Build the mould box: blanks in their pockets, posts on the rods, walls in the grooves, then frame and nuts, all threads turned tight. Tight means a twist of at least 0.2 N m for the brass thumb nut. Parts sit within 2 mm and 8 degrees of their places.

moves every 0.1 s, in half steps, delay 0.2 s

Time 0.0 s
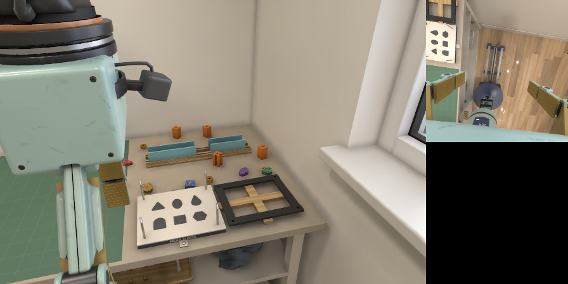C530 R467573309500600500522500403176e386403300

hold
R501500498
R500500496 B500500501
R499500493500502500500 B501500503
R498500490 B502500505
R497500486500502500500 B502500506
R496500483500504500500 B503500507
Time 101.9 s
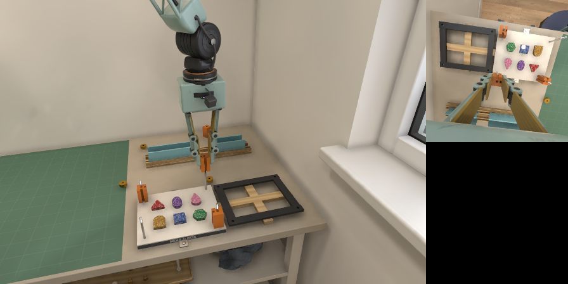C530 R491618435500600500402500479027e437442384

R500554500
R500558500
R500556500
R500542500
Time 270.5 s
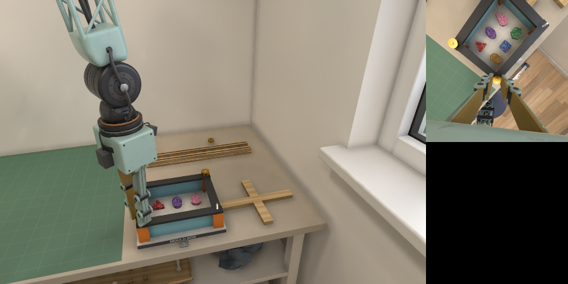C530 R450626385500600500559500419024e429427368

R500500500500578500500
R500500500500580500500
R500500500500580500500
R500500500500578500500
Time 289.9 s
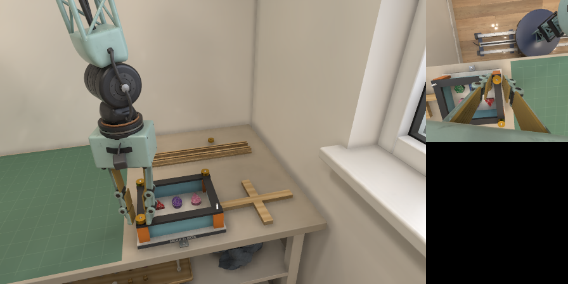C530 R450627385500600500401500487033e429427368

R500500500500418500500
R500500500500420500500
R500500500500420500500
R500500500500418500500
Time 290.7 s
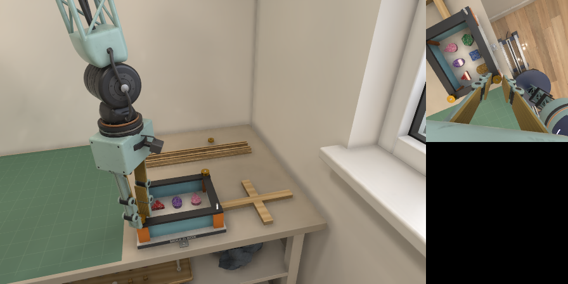C530 R450627385500600500481500402033e429427368

R500500500500418500500
R500500500500420500500
R500500500500420500500
R500500500500418500500
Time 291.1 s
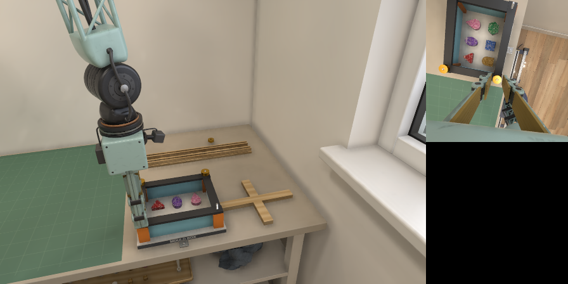C530 R450627385500600500541500409033e429427368

R500500500500418500500
R500500500500418500500
R500500500500420500500
R500500500500420500500
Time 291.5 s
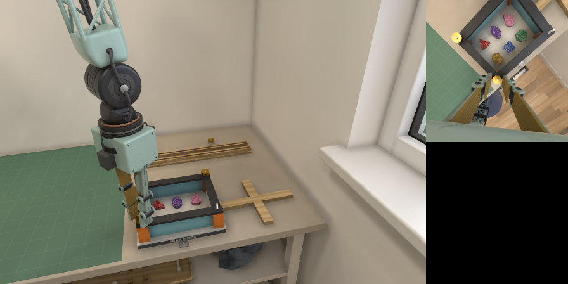C530 R450627385500600500587500450033e429427368

R500500500500418500500
R500500500500418500500
R500500500500420500500
R500500500500420500500
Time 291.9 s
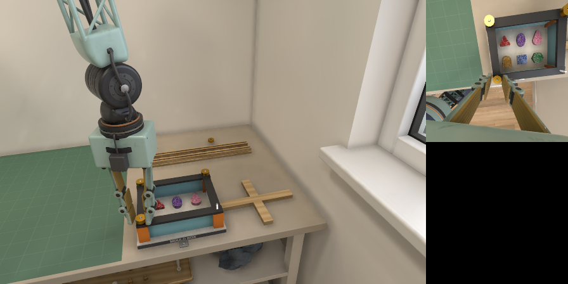C530 R450627385500600500599500510033e429427368

R500500500500418500500
R500500500500418500500
R500500500500420500500
R500500500500420500500
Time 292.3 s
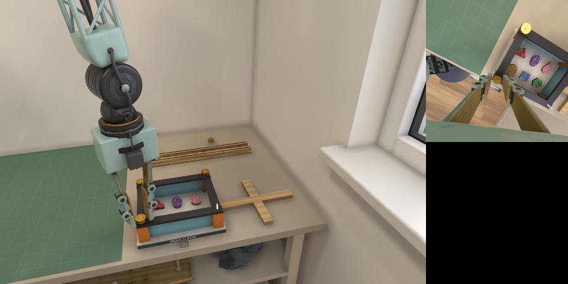C530 R450627385500600500575500566033e429427368

R500500500500418500500
R500500500500418500500
R500500500500420500500
R500500500500420500500
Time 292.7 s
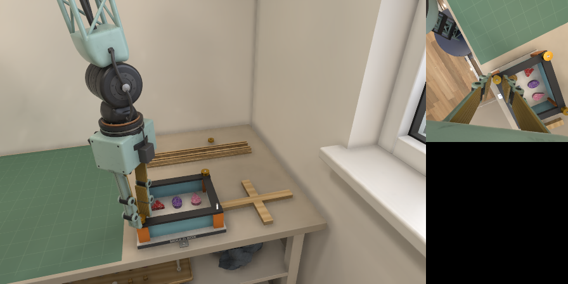C530 R450627385500600500522500598033e429427368

R501500498502434501500
R499500497502456501467
R500500500500484500500
R499500502500510500500
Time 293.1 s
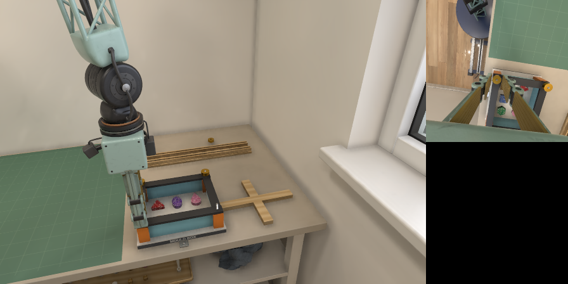C530 R450627385500600500469500595033e430427368

R500502500500538500500
R500502500500564500500
R500502500500578500500
R500500500500582500500
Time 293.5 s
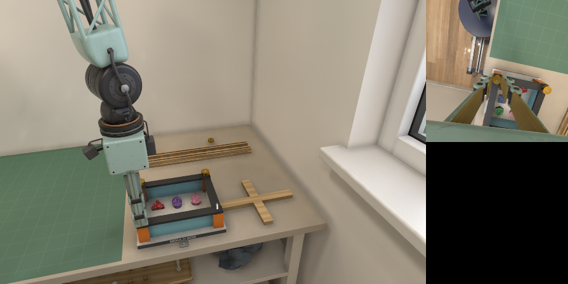C530 R450627385500600500483500599025e429427368

R500500500500582500500
R500500500500580500500
R500500500500578500500
R500500500500578500500
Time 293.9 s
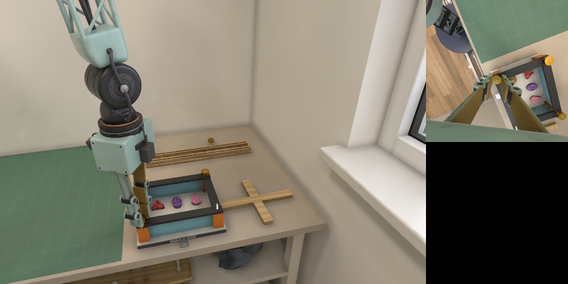C530 R450627385500600500543500590025e429427368

R500500500500580500500
R500500500500580500500
R500500500499580502500
R500500500499580502500
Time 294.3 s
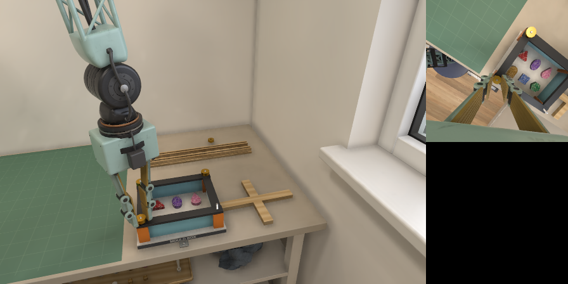C530 R450627385500600500587500549025e429427368

R501502498500578500500
R498500499500578500500
R498500499500580500500
R498500499498580499500
